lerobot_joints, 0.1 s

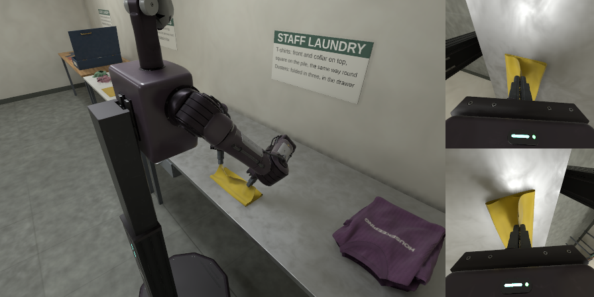R joints 40 24 -57 66 -82 -17 30, 410 -76 877, -29 34 -89, -95 1 31, 2. L joints 45 36 -68 69 -78 -4 25, 411 164 878, -30 -34 -89, 95 -2 -31, 2. Torso joints 902. Base. Camera -244 -774 1693, 49 69 -54, 80 -60 -4
{"right_j1.pos": 39.7, "right_j2.pos": 23.8, "right_j3.pos": -57.4, "right_j4.pos": 66.3, "right_j5.pos": -81.8, "right_j6.pos": -17.0, "right_j7.pos": 30.2, "right_grip.pos": 2, "left_j1.pos": 45.1, "left_j2.pos": 36.3, "left_j3.pos": -67.8, "left_j4.pos": 69.4, "left_j5.pos": -78.1, "left_j6.pos": -4.0, "left_j7.pos": 25.3, "left_grip.pos": 1, "t1.pos": 901.8, "forward.pos": 0.0, "left.pos": 0.0, "turn_left.pos": 0.0}

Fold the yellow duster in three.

{"right_j1.pos": 46.5, "right_j2.pos": 18.0, "right_j3.pos": -63.9, "right_j4.pos": 50.7, "right_j5.pos": -82.4, "right_j6.pos": -9.1, "right_j7.pos": 26.0, "right_grip.pos": 4, "left_j1.pos": 51.4, "left_j2.pos": 28.4, "left_j3.pos": -75.3, "left_j4.pos": 52.8, "left_j5.pos": -80.5, "left_j6.pos": 4.0, "left_j7.pos": 20.7, "left_grip.pos": 3, "t1.pos": 901.8, "forward.pos": 0.0, "left.pos": 0.1, "turn_left.pos": 0.0}
